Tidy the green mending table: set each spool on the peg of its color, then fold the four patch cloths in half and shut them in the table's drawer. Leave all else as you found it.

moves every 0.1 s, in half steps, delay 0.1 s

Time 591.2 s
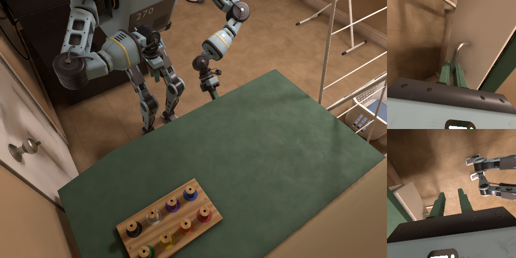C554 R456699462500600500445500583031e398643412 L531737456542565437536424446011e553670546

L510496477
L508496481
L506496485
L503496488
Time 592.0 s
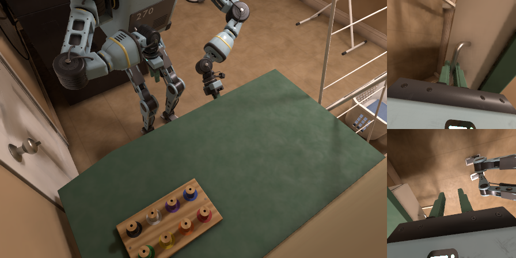C554 R456699462500600500445500583031e397643412 L534737451542565437536424446011e552669543

hold
L500496493
L501496492
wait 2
L498494494499500498510
R500500500500500500506 L498494497499500498519
hold
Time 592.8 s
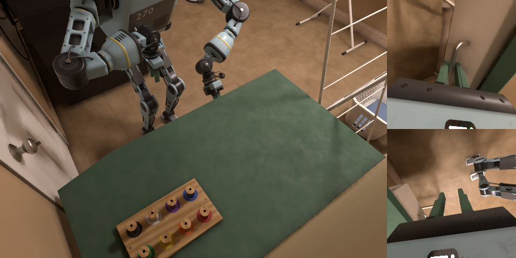C554 R456699462500600500445500583033e397643412 L534736450542565436536424446023e552669543

R500500500 L498502504
hold
R500500500500500500505 L500500503
L496496505
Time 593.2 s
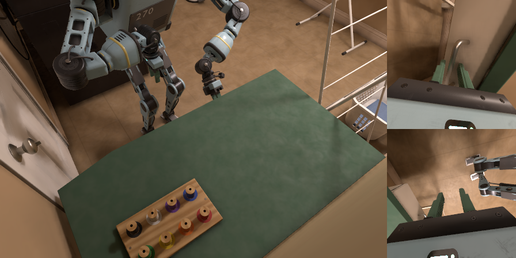C554 R456699462500600500445500583042e398643412 L534736451542565436536424446030e552669542

R500500500500500500506 L494492509500500500503
L491486514
R500500500500500500505 L489480521500500500505
L485476526
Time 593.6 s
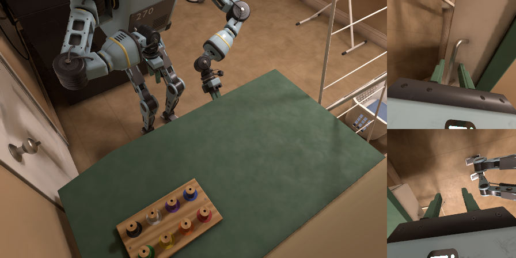C554 R456699462500600500445500583053e398643412 L532734453542565436536424446038e553669544

R500500500500500500506 L483474528500500500513
L479468531e513488510
R500500500500500500505 L476462538500500500513e514486509
L475462539
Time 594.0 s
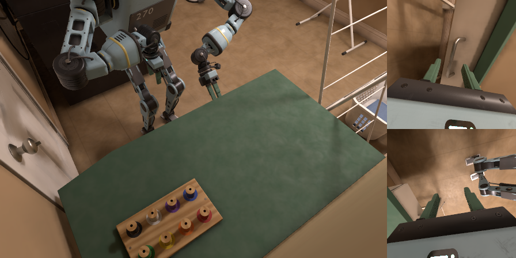C554 R456699462500600500445500583064e398643412 L528727460542565436536424446058e556667547

R500500500500500500505 L475464539502500499506
L480468530
L486478521
L493490510
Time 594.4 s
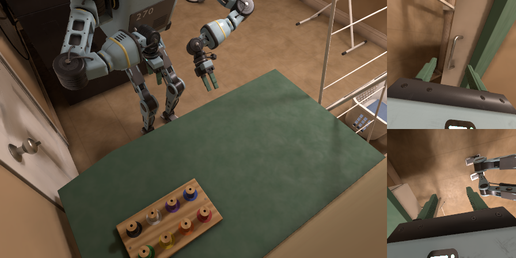C554 R456699462500600500445500583069e398644412 L523720467542565436535424446070e558666549

hold
L500500500
hold
hold
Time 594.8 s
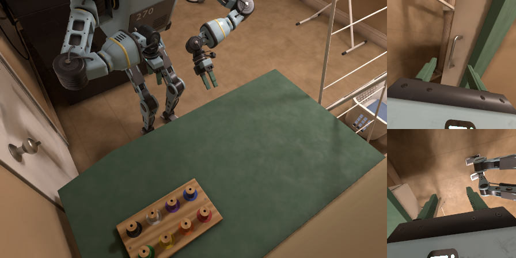C554 R456699462500600500445500583069e398644412 L523719468542565436535424446070e558666549

hold
hold
hold
hold
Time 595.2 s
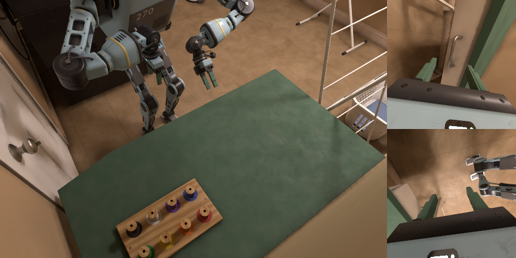C554 R456699462500600500445500583069e398644412 L523719468542565436535424446070e558666549

done
